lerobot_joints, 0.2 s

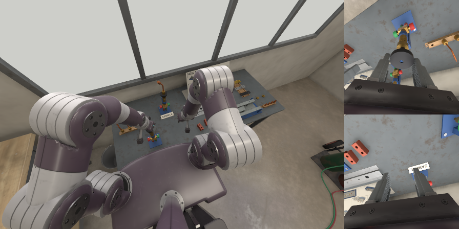R joints 8 -13 74 108 -1 -7 1, 327 -227 1018, 29 -4 -96, 14 99 0, 51. L joints -36 -3 52 110 1 7 -1, 322 -1 1075, 20 -15 -97, 60 80 0, 50. Torso joints 869. Base. Camera 4 -25 1728, 47 -18 -86, -36 -93 0
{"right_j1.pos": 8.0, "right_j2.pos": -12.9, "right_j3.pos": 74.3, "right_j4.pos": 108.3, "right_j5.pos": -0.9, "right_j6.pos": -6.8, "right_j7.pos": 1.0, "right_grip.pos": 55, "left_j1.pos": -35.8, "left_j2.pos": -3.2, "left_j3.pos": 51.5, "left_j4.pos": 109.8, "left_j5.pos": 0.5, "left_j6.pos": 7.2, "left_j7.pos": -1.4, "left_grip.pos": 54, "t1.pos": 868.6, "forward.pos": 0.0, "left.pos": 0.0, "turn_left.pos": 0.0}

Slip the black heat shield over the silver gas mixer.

{"right_j1.pos": 8.0, "right_j2.pos": -12.9, "right_j3.pos": 74.3, "right_j4.pos": 108.3, "right_j5.pos": -1.0, "right_j6.pos": -6.9, "right_j7.pos": 1.0, "right_grip.pos": 55, "left_j1.pos": -36.1, "left_j2.pos": -3.1, "left_j3.pos": 51.9, "left_j4.pos": 110.0, "left_j5.pos": 0.0, "left_j6.pos": 6.6, "left_j7.pos": -0.7, "left_grip.pos": 43, "t1.pos": 868.6, "forward.pos": 0.0, "left.pos": 0.0, "turn_left.pos": 0.0}
